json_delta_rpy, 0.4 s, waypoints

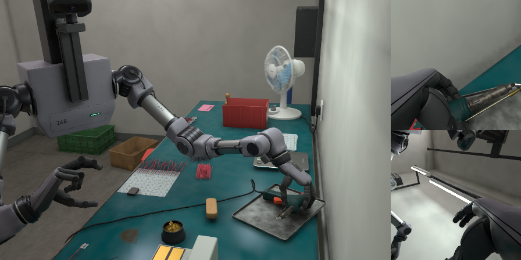R 560 -134 265, 39 89 -23, -27 35 90, 72, tips 15 3 124, 24 90 126, 5 90 125, -11 40 66, -27 38 59. L 705 444 43, 13 -21 -97, -90 -44 -3, 42, tips 15 -14 124, 22 -68 126, 5 -72 126, -13 -75 122, -34 -75 109. Base. Camera 1325 -371 683, -76 54 -35, 59 81 -4

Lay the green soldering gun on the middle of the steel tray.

{"right": {"position": {"x": 0.4, "y": 0.1, "z": 0.1}, "rotation": {"roll": 0.0, "pitch": 0.1, "yaw": 0.0}, "thumb": {"thumb_x": 0.1, "thumb_y": -0.7, "thumb_z": 0.2}, "index": {"index_x": 0.1, "index_y": -0.1, "index_z": 0.0}, "middle": {"middle_x": 0.0, "middle_y": 0.0, "middle_z": 0.3}, "ring": {"ring_x": -0.1, "ring_y": 0.1, "ring_z": -0.4}, "little": {"little_x": -0.2, "little_y": 0.0, "little_z": -0.2}}, "left": {"position": {"x": 3.1, "y": -3.9, "z": -11.4}, "rotation": {"roll": 6.8, "pitch": 5.3, "yaw": -0.1}, "grip": 0.28, "thumb": {"thumb_x": 2.7, "thumb_y": -45.0, "thumb_z": -15.0}, "index": {"index_x": -2.0, "index_y": 22.4, "index_z": -7.8}, "middle": {"middle_x": 0.0, "middle_y": 14.6, "middle_z": -4.6}, "ring": {"ring_x": -1.0, "ring_y": 6.3, "ring_z": -1.2}, "little": {"little_x": -0.1, "little_y": 2.5, "little_z": 0.1}}, "base": {"forward": -0.2, "left": 0.1, "turn_left": 0.0}}
